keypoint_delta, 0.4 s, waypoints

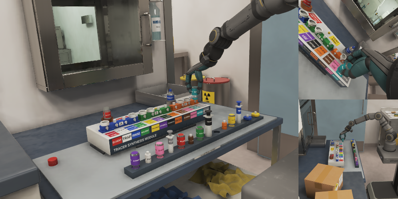R 157 221 963, 0 100 -1, -66 1 75, 17, tips 13 25 105, 20 54 105, 5 54 106. Base. Camera 1145, -2 25 97, 100 7 0

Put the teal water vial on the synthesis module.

R477497562490500513512499492t501517494i499492498m500492496 B500500500
